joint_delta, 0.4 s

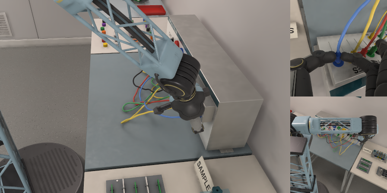R joints 91 81 42 83 -22 29 -127, 522 -597 1002, 49 20 -85, 27 89 37, 9, tips 0 -18 157, 30 95 176, 0 14 161, -30 94 176. Torso joints 859. Camera 36 -1026 1566, 44 65 -62, 84 -54 3

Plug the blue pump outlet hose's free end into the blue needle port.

R488499498491505497514491t500523485i500499500m500463470r500500500
